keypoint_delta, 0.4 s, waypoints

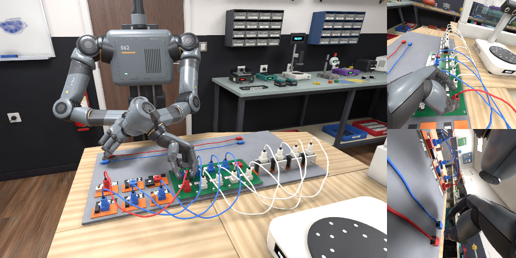R -314 396 677, -65 71 -27, 9 -28 -96, 10, tips 16 28 124, 25 65 125, 6 44 75, -13 40 66. L -27 382 535, 17 70 -69, -86 -24 -45, 11, tips 17 -27 124, 25 -65 125, 6 -44 75, -13 -40 66. Base. Camera 444, 0 41 91, 100 1 0

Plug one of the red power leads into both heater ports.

R500500500500501504501498495t499500500i500500500m500500500r500500499 L504500490496499499503501503t500500500i500499500r500500500
